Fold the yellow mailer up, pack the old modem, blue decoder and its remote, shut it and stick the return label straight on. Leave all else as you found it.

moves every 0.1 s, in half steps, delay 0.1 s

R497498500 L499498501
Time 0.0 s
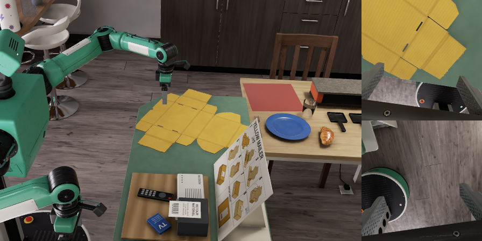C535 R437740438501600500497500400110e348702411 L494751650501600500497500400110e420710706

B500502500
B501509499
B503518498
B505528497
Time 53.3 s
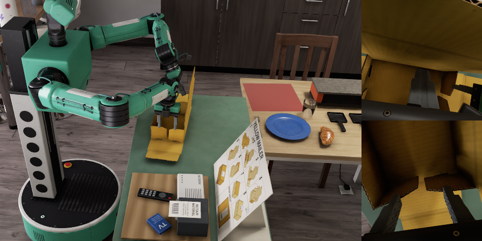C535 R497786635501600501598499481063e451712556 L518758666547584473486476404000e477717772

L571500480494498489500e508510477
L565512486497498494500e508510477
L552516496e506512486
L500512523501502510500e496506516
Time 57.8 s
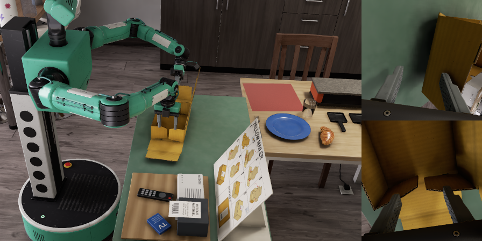C535 R497786635501600501598499481063e451712556 L507788720490570430490429430061e442744819

L499498490499500501500
L494484460486500503500
L490472428476500504500
L487474411477500503500
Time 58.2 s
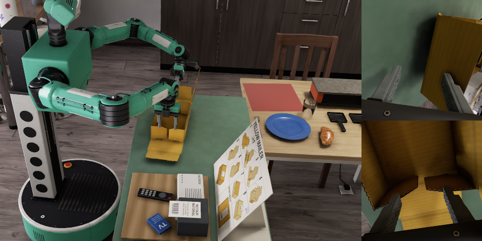C535 R497786635501600501598499481063e451712556 L506787717489567426490426434061e443745818

L486482404486500503500e535512467
L484484400
L484486405504500499500
L489496438516500496500
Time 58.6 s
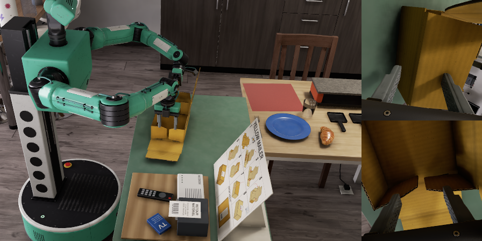C535 R497786635501600501598499481063e451712556 L504782697488558419492418443061e450747812

L496502473527498493500
L500506489531498491500
L503506492531498491500
L503510492530496490500e528458472
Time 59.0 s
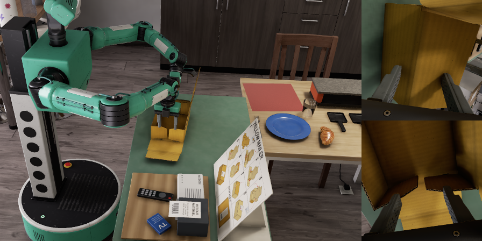C535 R497786635501600501598499481063e451712556 L502782689492571430489429430061e457742805

L504512493530494487500
L504512493528494486500
L506510494528494486500
L506510494528494486500
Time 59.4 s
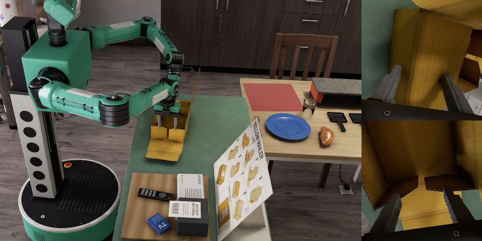C535 R497786635501600501598499481063e451712556 L503784687501584446487447416061e463734800

L507512496528494486500
L508512497527496484500
L508514497524496484500
L510514499523496483500
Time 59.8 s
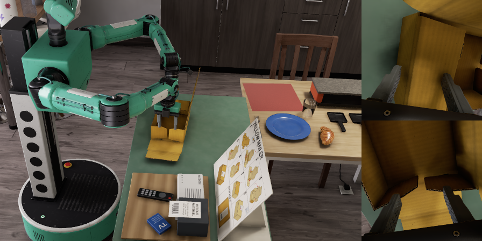C535 R497786635501600501598499481063e451712556 L504786687512593464486466407061e468728793

L510514499521496482500
L510514499520498483500
L510514499520498483500e517484466
L513516499517496480500e514484472
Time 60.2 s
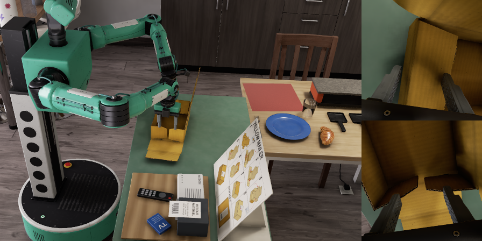C535 R497786635501600501598499481063e451712556 L506789687525595480485483403061e471725787

L517516500513498479500
L518518501513498479500
L516516501510498479500
L510512501507500487500
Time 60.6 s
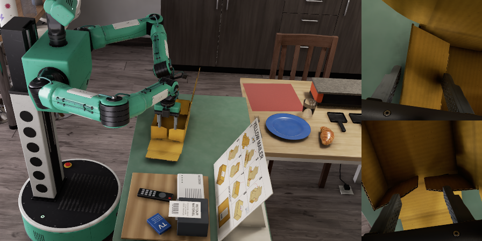C535 R497786635501600501598499481063e451712556 L510792687540591490485496401061e474723781

hold
hold
L501500499
L503502500500500497460
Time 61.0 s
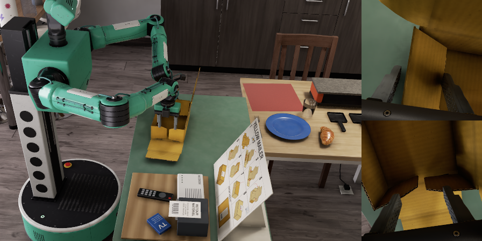C535 R497786635501600501598499481063e451712556 L511793687545589493485500401061e475723780

L510510510499500490460
L516516518497498483460
L514514517499498487461
L510510513
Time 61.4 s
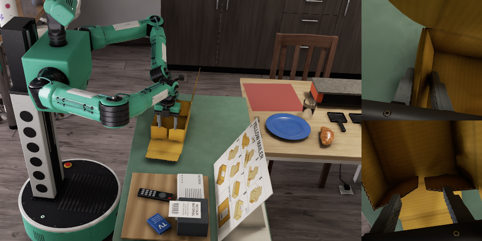C535 R497786635501600501598499480063e451712556 L513795689552585492485500401018e474725782

L506508506
L504508504
hold
L506508503
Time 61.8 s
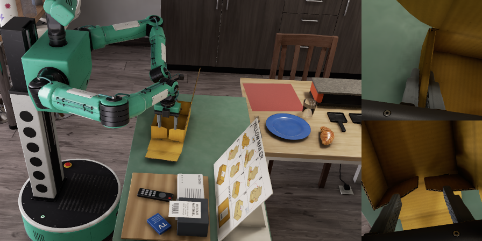C535 R497786635501600501598499480063e451712556 L513795690552585492485500401009e473725783

hold
hold
L504520501500500500505
L504530501
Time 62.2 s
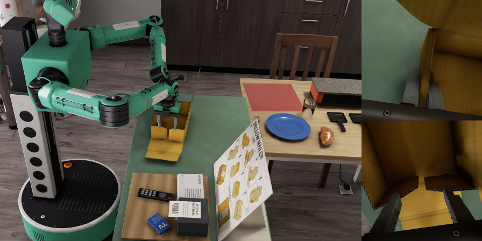C535 R497786635501600501598499480063e451712556 L513796690552585492485500401009e473725783

L504536501
L503540500e503514497
L503542500
L501544501
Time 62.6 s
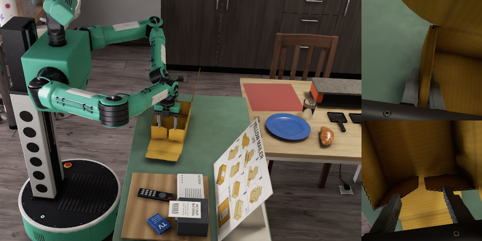C535 R497786635501600501598499480063e451712557 L513798690554584492485500401009e474727783

L501542501
hold
L504534501499500496505
hold
hold
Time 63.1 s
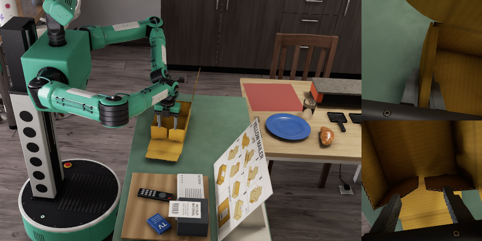C535 R497786635501600501598499480063e451712557 L513799690551586492485500401010e474727782

hold
hold
R496524490497500503460 L506530503500500497517
R496518484497500503460 L506526506
R497504483499500501460
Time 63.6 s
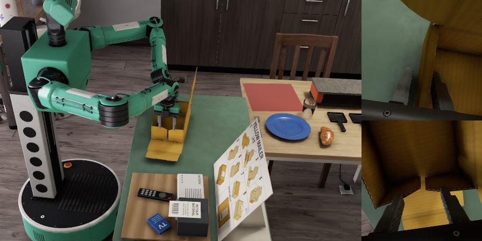C535 R496786634499600501598501480043e451712556 L513799690550587492485500401026e474727782

R500488483499500499467
R497460477503506500500
R493440470507514504500 L504524504
R493454467510524507500
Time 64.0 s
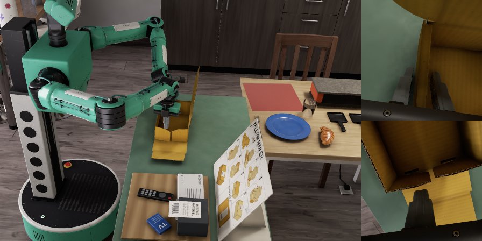C535 R496781629498600503597502477000e448711553 L513799690550587492485500401026e473727783

R494478472516530510500e470500468
R494490475517532511500 L504522504
R494488475517532511500 L504520504
R494488475516532513500 L504518504
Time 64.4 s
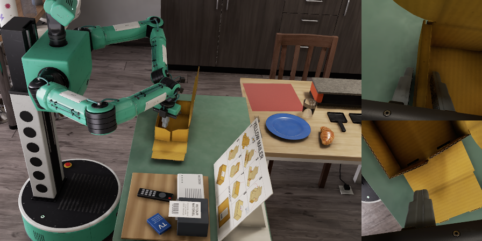C535 R494775623493599515589513457000e441710545 L513799691550586492485500401026e473727783

R494490475516532513500
R493490476517532511500
R493490476517532511500
R494494475517532511500
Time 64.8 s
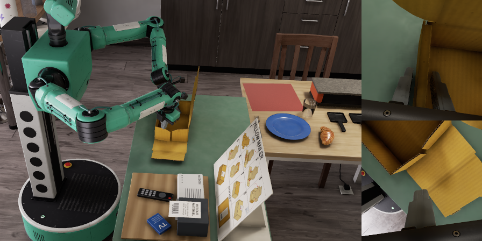C535 R493773617489595529575527439000e433714538 L513799691550586492485500401026e473727783

R496500476517532511500e465510473
R494508472516532513500e467514476
R494514469514532511500
R493524467516532510500
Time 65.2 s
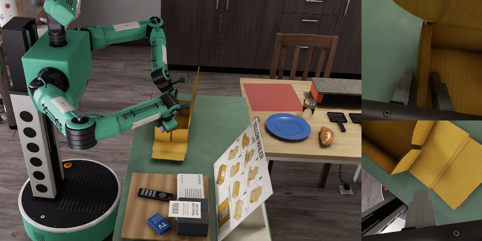C535 R492773611490590543555541427000e425717531 L513799691550586492485500401026e473727783

R491528466517532511500
R493532465516532513500
R493532465514532511500
R493532465514532511500
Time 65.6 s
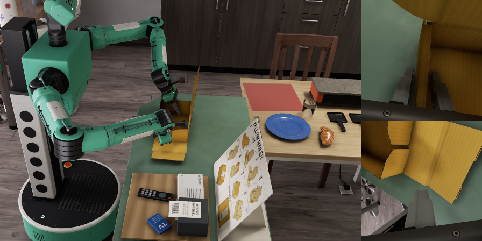C535 R490780603494583555532554422000e416723525 L513799691550586492485500401026e473727783

R493532465516532510500
R494532463516534510500
R494532463516534513500e462514487
R494532463516532513500e462510487
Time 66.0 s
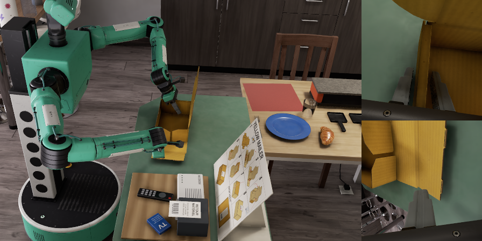C535 R489787594503576565507565424000e406728520 L513799690550586492485500401026e473727783

R496528467514530508500
R497518480508518506500
hold
hold
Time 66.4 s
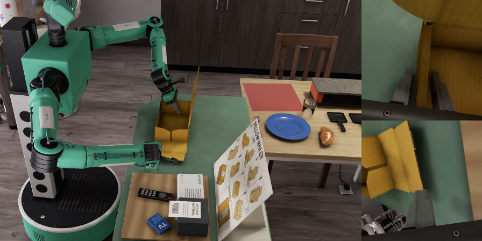C535 R488792588510570570490571430000e398730518 L513799690550586492485500401026e473727783

R500498503
hold
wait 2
R503500503
hold
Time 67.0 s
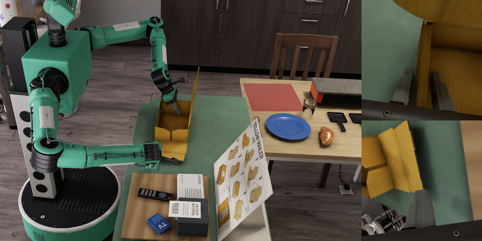C535 R488792588510571570490571430000e398730518 L513799690550586492485500401026e473727783

hold
hold
R528530508500494500500
R552556518500488500500
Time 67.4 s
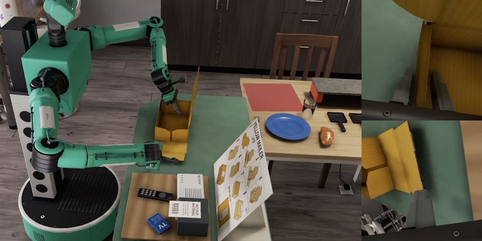C535 R489793588510570570491571430000e399730518 L513799691550586492485500401026e473727783

R542552540500490500500
R518526555
R503488557e524494510
R503460551e518478507
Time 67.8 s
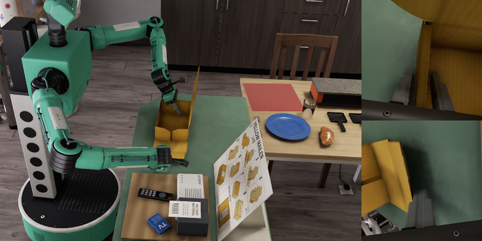C535 R496801597506570571495571430000e412734523 L513799691550586492485500401026e473727783

R504446544
R503446540
R501464527
hold
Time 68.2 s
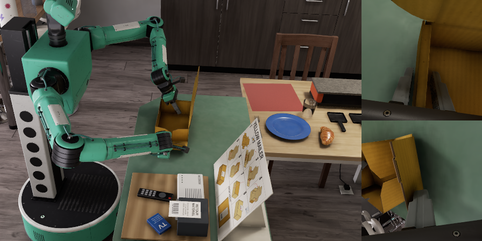C535 R497791606506571571495571430000e414730524 L513799691550586492485500401026e473727783

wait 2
R500500503500500500540
R500500503500500500540
R499500504500500500540
R499498504500500500540
R500498503500500500540
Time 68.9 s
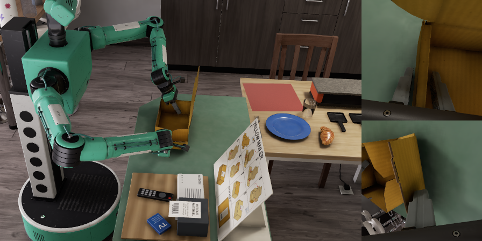C535 R497790606506570571495571430000e415729524 L513799691550586492485500401026e473727783

R500500503500500500540
R500500503500500500540
hold
hold
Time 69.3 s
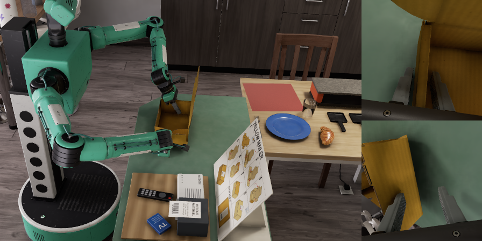C535 R497790606506570571495571430060e414729524 L513799691550586492485500401026e473727783

hold
R500492523506500500500
R503478557520500500500
R507472583524500499500e528516514
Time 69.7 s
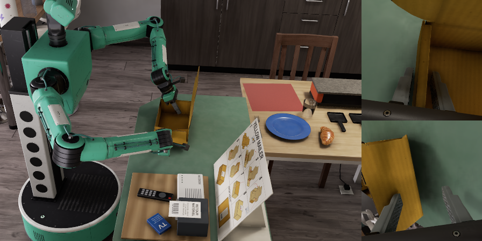C535 R497789608507569572495572431060e415730524 L513799691550586492485500401026e473727783

R507476598520498497500e541510521
R509482602510498499500e550500527
R507484600e559490534
R507488581492500500500
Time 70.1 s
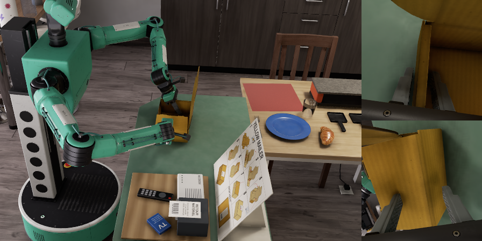C535 R499784627507558581495581442061e422732528 L513799691550586492485500401026e473727783

R504500544477502500500
R501504516470504499500
R501506507467504499500
R504508507467504499500
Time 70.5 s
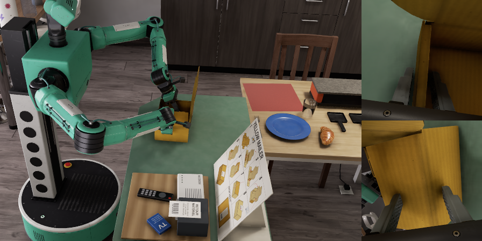C535 R500783638509570570495571430060e431723535 L513799691550586492485500401026e473727783

R506510506469504497500
R504512504469506494500
R504512504469506494500e530434544
R507510504469506494500e531436548
